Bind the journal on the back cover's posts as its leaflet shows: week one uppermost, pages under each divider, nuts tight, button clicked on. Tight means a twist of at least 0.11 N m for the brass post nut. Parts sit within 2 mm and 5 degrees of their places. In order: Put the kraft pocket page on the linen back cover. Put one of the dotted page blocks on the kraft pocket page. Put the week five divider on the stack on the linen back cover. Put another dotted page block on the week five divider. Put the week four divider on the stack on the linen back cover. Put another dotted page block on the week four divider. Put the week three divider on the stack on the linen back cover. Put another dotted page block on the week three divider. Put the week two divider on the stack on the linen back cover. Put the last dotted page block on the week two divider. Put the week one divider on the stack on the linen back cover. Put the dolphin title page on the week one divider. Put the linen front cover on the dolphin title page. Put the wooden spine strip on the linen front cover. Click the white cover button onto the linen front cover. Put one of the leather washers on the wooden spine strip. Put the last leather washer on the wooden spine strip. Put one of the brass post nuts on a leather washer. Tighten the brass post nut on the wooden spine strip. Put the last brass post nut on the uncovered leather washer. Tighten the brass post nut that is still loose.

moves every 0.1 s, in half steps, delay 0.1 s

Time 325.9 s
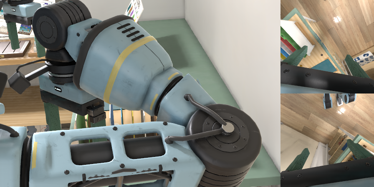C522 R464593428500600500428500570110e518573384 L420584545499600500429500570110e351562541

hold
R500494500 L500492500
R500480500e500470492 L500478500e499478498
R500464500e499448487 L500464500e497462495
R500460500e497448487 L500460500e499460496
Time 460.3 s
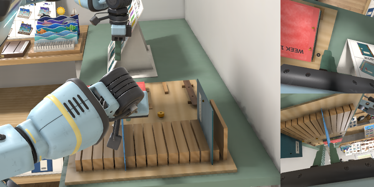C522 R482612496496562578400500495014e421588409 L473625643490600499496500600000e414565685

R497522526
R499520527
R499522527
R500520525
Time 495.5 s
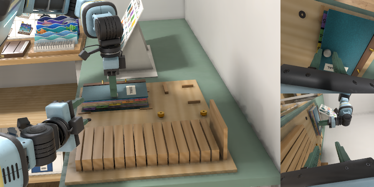C522 R456616519532508594491401511045e388600409 L470636597500600500496500600030e439575668

L443488434
L431500423
L433506423
L445520434
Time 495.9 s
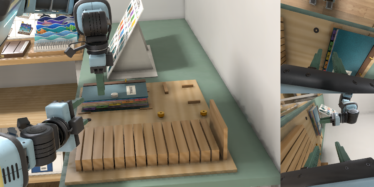C522 R456616519532508594491401511045e388600409 L458633583500600500496500600030e447579658

L457532450
L475524475
L492508492
hold
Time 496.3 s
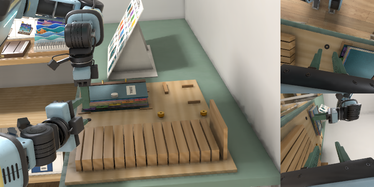C522 R456616519532508594491401511045e388600409 L450637574500600500496500600030e450584651

hold
L502524500e498504501
L502546500
L502550500
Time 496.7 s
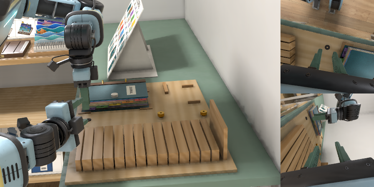C522 R456616519532508594491401511045e388600409 L450641574500600500496500600030e450585651

L502544500
L502532500
L500520500
L500510500
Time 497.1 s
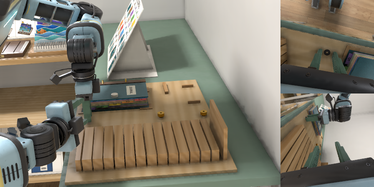C522 R456616519532508594491401511045e388600409 L451649574500600500496500600030e448589651

hold
hold
L500504500500500500497
L500502498500500500496
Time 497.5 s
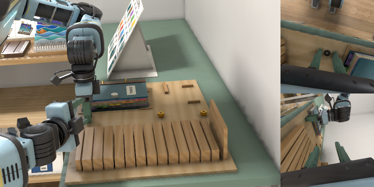C522 R455616519532508594491401511045e388600409 L451649574500600500496500600027e448589651

hold
L500502500500500500497
hold
L500502500500500500497
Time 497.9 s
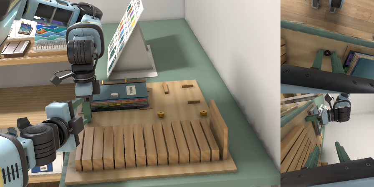C522 R455616519532508594491401511045e388600409 L451649574500600500496500600023e448589651

hold
L500502500500500500497
hold
L500502500500500500497
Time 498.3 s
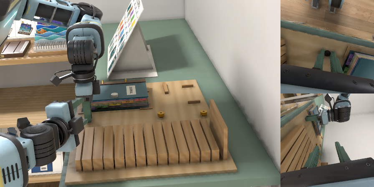C522 R455616519532508594491401511045e388600409 L451649574500600500496500600018e448589651

hold
hold
L500502500500500500496
L500502500500500500509
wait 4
L500470500
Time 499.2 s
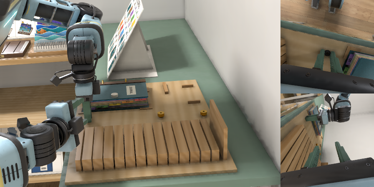C522 R455616519532508594491401511045e388600409 L451649574500600500496500600017e448589651

L500438500
L500424500e516458502
L500430506
L507452537
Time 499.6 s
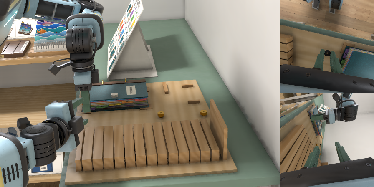C522 R456616519532508594491401511045e388600409 L451637574500600500496500600017e451581652

L515476572500500500500
L520490592
L520496598
L518498598
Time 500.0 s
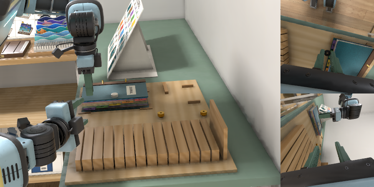C522 R455616519532508594491401511045e387600409 L454632590500600500496500600017e438576668

L518500598e423468569
L520500598
L520498598
L520498600
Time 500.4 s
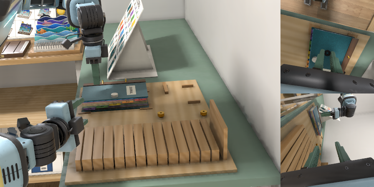C522 R456616519532508594491401511045e388600409 L457631612500600500496500600017e420570681

L520498592
L512498557
hold
L500500500
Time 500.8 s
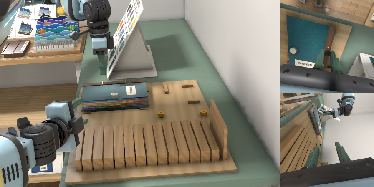C522 R455616519532508594491401511045e388600409 L460631627500600499496501600017e411567686

hold
L500502500
L498514500
L495526497
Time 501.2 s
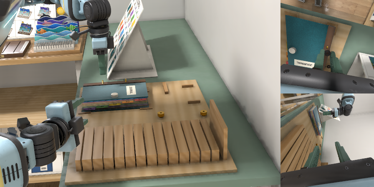C522 R455616519532508594491401511045e388600409 L460631627500600500496500600017e411567686

L495528497
L499524498
L500518500
L500514500
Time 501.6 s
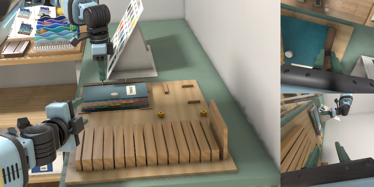C522 R456616519532508594491401511045e388600409 L460637627500600500496500600017e411569685

L500514500
L500514500
L500508500
hold
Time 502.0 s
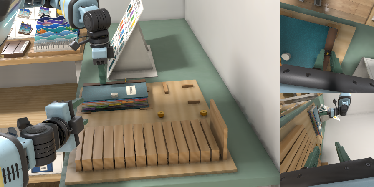C522 R456616519532508594491401511045e388600409 L460640627500600500496500600017e412570685

L500500500
hold
L500500500500500500515
L500500500500500500509
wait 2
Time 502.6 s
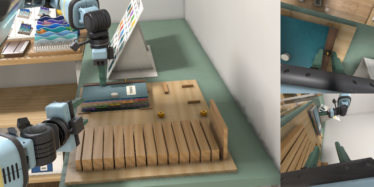C522 R456616519532508594491401511045e388600409 L460640627500600500496500600026e412570685

L502496500500506500504
L506472501500538500500
L515450506500572500500e504476501
L542462515500588500500
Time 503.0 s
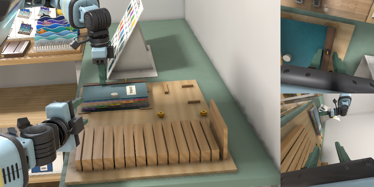C522 R456616519532508594491401511045e388600409 L461636627500600500516500599030e412568685

L568488524502590500500
L580500525502590500500
L582502527500590498500
L578508526500580498500
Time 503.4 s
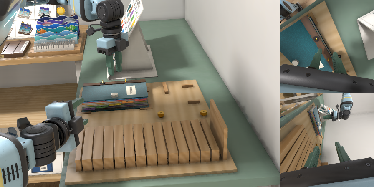C522 R456616519532508594491401511045e388600409 L475633632499600500575500567030e419568682

L568524524500562498500e536504480
L549530517500542498500
L523518508500520500500
hold
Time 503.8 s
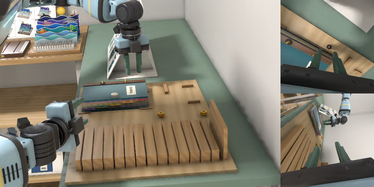C522 R456616519532508594491401511045e388600409 L488637637500600500595500531030e425569679

L500500502
hold
L500512500
L500534500
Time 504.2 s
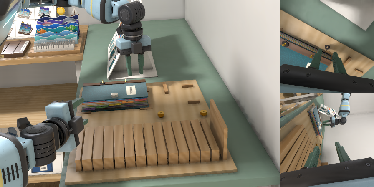C522 R456616519532508594491401511045e387600409 L488638637500600499595500531030e425569679

L500548500
L500546500
L500538500
L500526498
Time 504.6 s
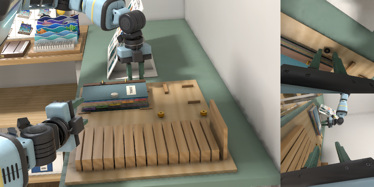C522 R456616519532508594491401511045e388600409 L488647637499600499595501531030e426573678

L500516500
hold
hold
hold
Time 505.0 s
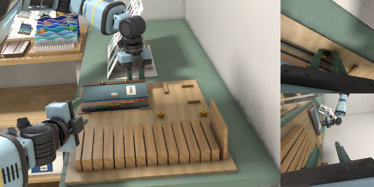C522 R455616519532508594491401511045e387600409 L488650637500600500595501531030e426574677

L500506500
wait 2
L500504502500500498497
L500502502500500498496
hold
L503502503500500500497
hold
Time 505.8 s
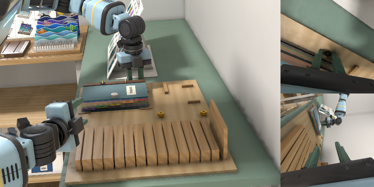C522 R455616519532508594491401511045e387600409 L488650636500600500595500531025e426574677

hold
L502502500500500498497
hold
L500502500500500500497
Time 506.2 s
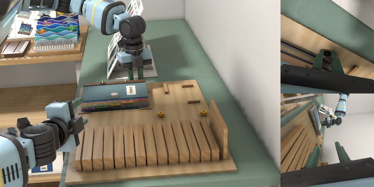C522 R455616519532508594491401511045e388600409 L488650637500600500595500531021e426574677

hold
L500502500500500500497
hold
hold
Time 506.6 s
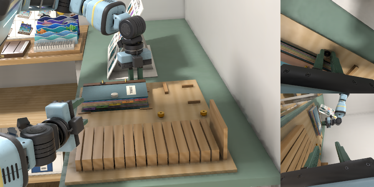C522 R455616519532508594491401511045e388600409 L488650637500600500595500531018e426574677

L502468500500500500496
L500434500500498500509
L497418497500490500500e493466511
L493426494500476500500e496470507
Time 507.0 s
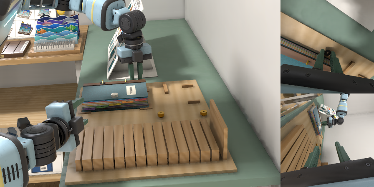C522 R456616519532508594491401511045e388600409 L488641637500600500595500532018e425570679

L489452487500444500500e497482505
L481480479500414502500
L477494476498402501500
L479496476498400500500
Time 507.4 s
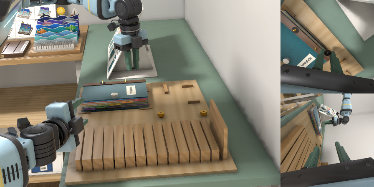C522 R456616519532508594491401511045e388601409 L485632633500600500569500573018e424568680

L477500476500398500500
L478498474500400502500e502500499
L484498481498430501500
L494500492498470500500
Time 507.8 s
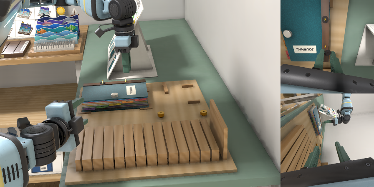C522 R456616519532508594491401511045e388600409 L480631628500600500502500600018e424568680

L500502500500494500500
L502500500
L500500500
L500510500
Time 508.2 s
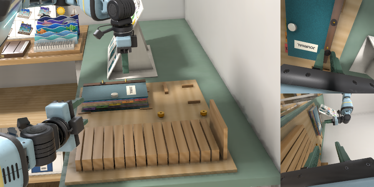C522 R456616519532508594491401511045e388600409 L480631627500600500496500600018e424569680

L502524500
L502528500
L500524500
L500518500
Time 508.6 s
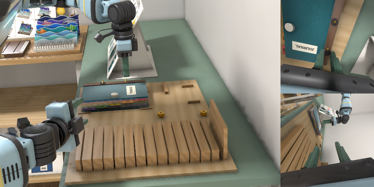C522 R456616519532508594491401511045e388600409 L480636627500600500496500600018e424570679

L500516500
L500516502
L500516502
L500510500
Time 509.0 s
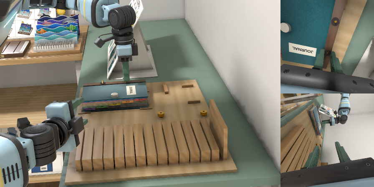C522 R456616519532508594491401511045e388600409 L480639628500600500496500600018e424572679

hold
hold
L500500500500500500515
L500500500500500500508
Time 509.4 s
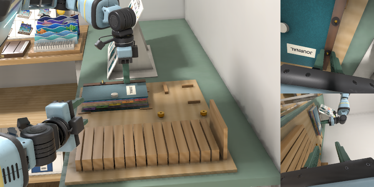C522 R456616519532508594491401511045e388600409 L480640628500600500496500600021e424572679

L500500500500498500504
L500480498500476500500
L503452495500444500500
L514454469500438500500e526488486
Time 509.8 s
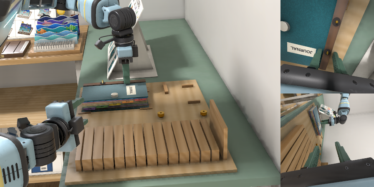C522 R456616519532508594491401511045e388600409 L480637627500600500483500598032e424571679

L529480435500454500500e557500463
L541498413500466500500e572512446
L542502409500470500500e571512440
L542500409500470500500
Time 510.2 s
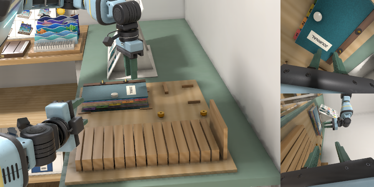C522 R456616519532508594491401511045e388600409 L487633613500600500450500587032e439572669

L539500411500470500500
L541500411498470500500
L541502411498470500500
L541500411500470500500
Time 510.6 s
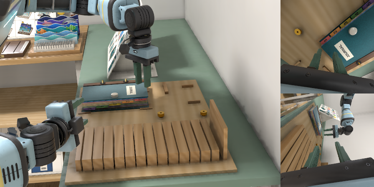C522 R456616519532508594491401511045e388600409 L497633594500600500432500573032e452575653

L541500411500470500500e546502417
L534512422500476498500
L527528441500484498500
L515528467498492500500
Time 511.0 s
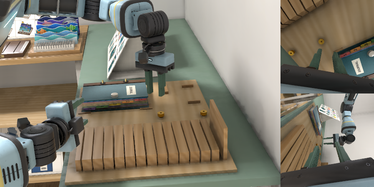C522 R456616519532508594491401511045e388601409 L505635576500600501418499558032e460577636

L505512487
L502502499
L500500500500500498500
hold
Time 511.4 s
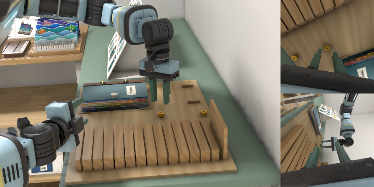C522 R456616519532508594491401511045e388600409 L507638573500600500417500556032e461578635

hold
L500532500
L502560500
L500558500
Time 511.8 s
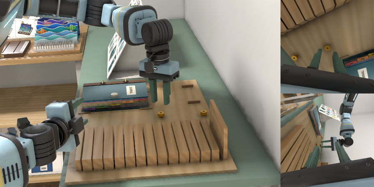C522 R455616519532508594491401511045e388601409 L506642573500600500417500556032e460582634

L500536500
L500516500
hold
hold
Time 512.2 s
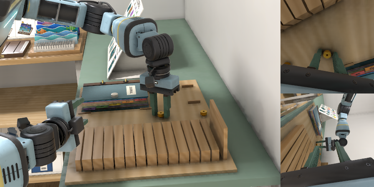C522 R455616519532508594491401511045e388600409 L507649573500600500417500556032e459584633

L500500500500500500468
hold
hold
hold
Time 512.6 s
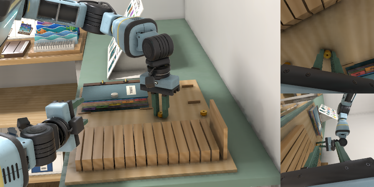C522 R456616519532508594491401511045e388600409 L507649573500600500417500556020e459584633

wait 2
L500466500e505478505
L500432500e508462510
L497420503500498500500e507460512
L488432514500494502500
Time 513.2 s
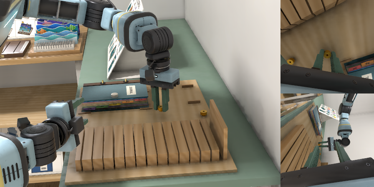C522 R456616519532508594491401511045e388600409 L506640573500600500417500556020e460578635

L467456541500480502500
L443484568500468500500
L432498582500462500500
L429500583500460502500e444498591
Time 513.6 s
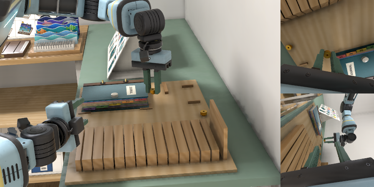C522 R456616519532508594491401511045e388601409 L498632583501600500409501540020e453577650

L429500583500460502500
L429500583500460502500
L429500583500460502500
L431500584500460502500
